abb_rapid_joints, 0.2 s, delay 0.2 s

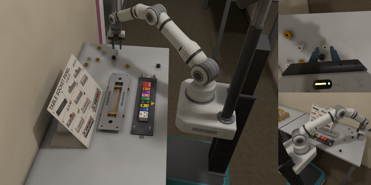R joints 35 58 61 0 60 46, 637 -397 56, 0 0 -100, -99 -16 0, 38. Torso joints 480. Base. Camera 179 1176 1145, 14 -72 -68, -98 -20 1
MoveAbsJ [34.6,58.3,61.4,0.0,60.2,46.4], vmax, fine, tool0;
g_MoveTo 37.5;
Set_torso [479.7];
Set_base [0.0,0.0,0.0];

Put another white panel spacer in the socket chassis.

MoveAbsJ [34.5,59.5,61.2,0.0,59.3,46.4], vmax, fine, tool0;
Set_base [0.2,0.0,0.0];
